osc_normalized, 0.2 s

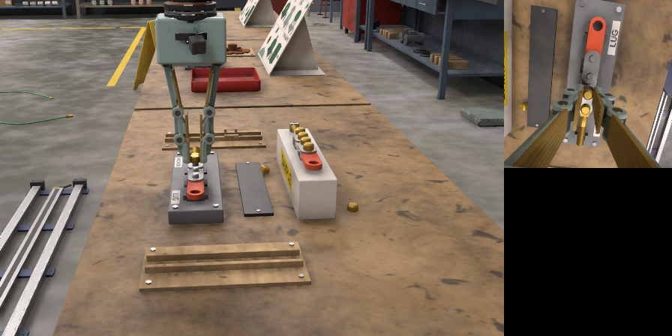R 770 73 936, 0 0 -100, -100 0 0, 18. Camera 784 -1058 1303, 8 94 -34, 100 -8 0

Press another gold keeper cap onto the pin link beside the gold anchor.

[0.001, 0.000, -0.030, 0.000, 0.000, 0.000, 0.91]
